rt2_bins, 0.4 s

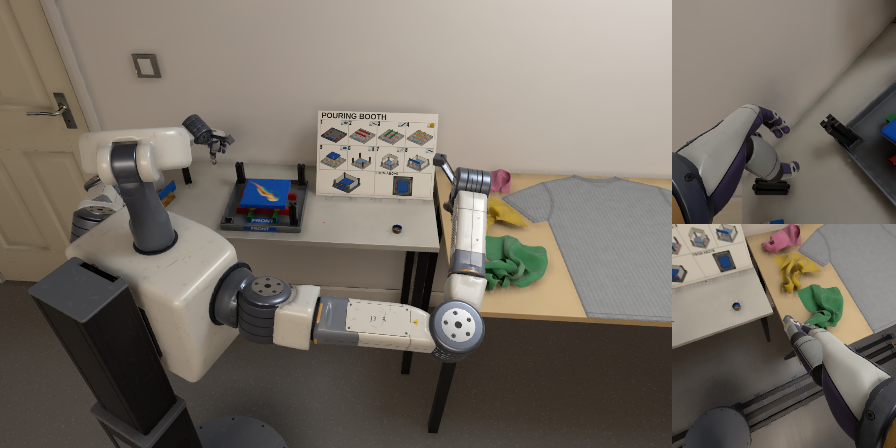R 541 -391 1054, -24 48 -84, 85 -31 -42, 28, tips 55 104 74, 26 140 101, 4 153 102, -18 145 98, -40 123 85. L 708 463 935, 9 20 -98, -95 -27 -14, 47, tips 15 -16 125, 24 -78 126, 6 -78 125, -10 -40 66, -22 -39 59. Base. Camera -362 -614 1846, 67 37 -65, 48 -88 -1

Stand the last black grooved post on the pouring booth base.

0 128 128 128 128 128 128 179 128 128 128 128 128 128 128 128 128 128 128 128 128 128 128 101 189 129 104 135 204 128 128 128 128 128 128 128 128 128 128 128 128 128 128 128 128 128 128 128
